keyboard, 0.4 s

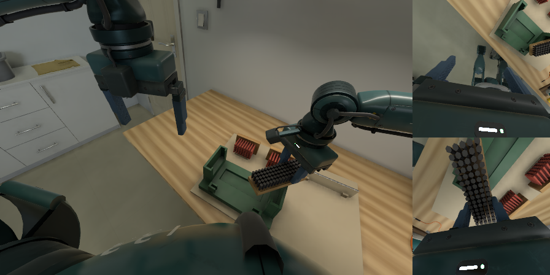R 223 352 233, 0 100 -1, -27 1 96, 45. L -104 182 229, 0 100 0, 97 0 -25, 110. Base. Camera 1319, 0 70 72, 100 0 0

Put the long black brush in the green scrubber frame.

R> a82 f8 w31 e29 x9
